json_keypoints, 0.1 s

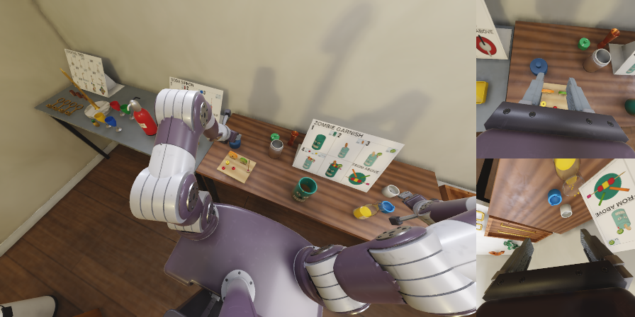R 414 -529 253, 51 -42 -75, 63 77 -1, 93. L 492 248 239, 66 -10 -75, -16 -99 -1, 45. Base. Camera 5 24 856, 50 21 -84, 38 -92 0
{"right": {"points": [352.7, -477.8, 342.6, 378.3, -572.4, 253.2, 449.9, -484.8, 252.6]}, "left": {"points": [413.0, 260.2, 328.8, 486.4, 216.0, 238.6, 496.9, 280.6, 239.2]}, "base": [0.0, 0.0, 0.000]}

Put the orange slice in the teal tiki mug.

{"right": {"points": [353.6, -477.2, 342.5, 379.0, -572.0, 253.2, 450.7, -484.3, 252.4]}, "left": {"points": [425.4, 287.9, 300.8, 480.7, 225.6, 210.2, 507.5, 272.7, 210.4]}}
